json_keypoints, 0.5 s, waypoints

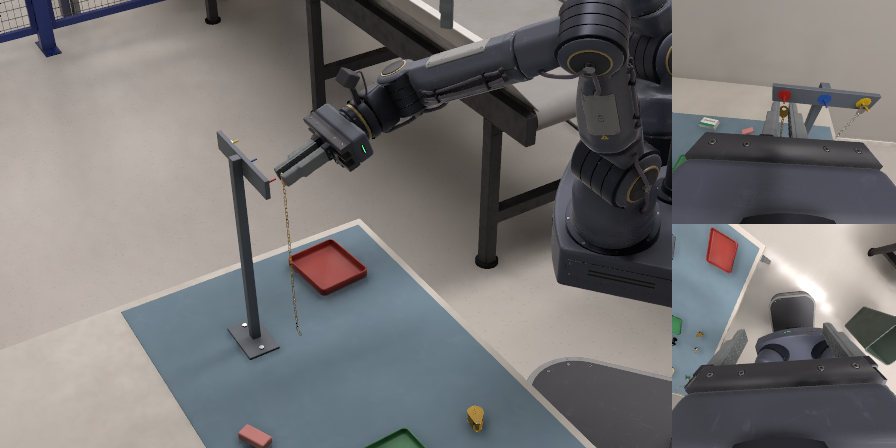R 372 61 439, 0 0 -100, 0 -100 0, 110. L 496 505 350, 56 75 -34, 80 -60 0, 12. Camera -122 1706 1228, 33 -74 -59, -92 -38 -4
{"right": {"points": [372.6, 60.9, 559.4, 372.4, 125.7, 439.3, 372.3, -4.3, 439.5]}, "left": {"points": [427.8, 414.2, 391.0, 508.2, 495.1, 350.3, 482.9, 514.0, 350.3]}}

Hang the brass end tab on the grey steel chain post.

{"right": {"points": [372.6, 60.9, 559.4, 372.5, 125.8, 439.4, 372.4, -4.2, 439.5]}, "left": {"points": [435.5, 423.8, 390.6, 514.8, 505.5, 350.0, 491.8, 522.7, 349.9]}}
